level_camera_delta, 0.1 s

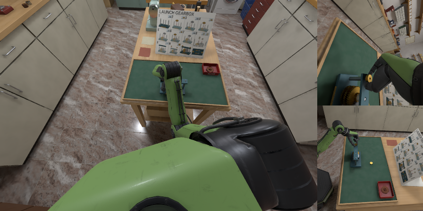R 25 513 450, 32 88 34, -79 5 61, 12, tips 15 28 124, 15 66 126, 7 44 74, -10 40 66. Base. Camera 639, 0 89 45, 100 0 0

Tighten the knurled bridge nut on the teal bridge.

R499499500507484489499t501502500i501496499m500500500r500500500 B500500500
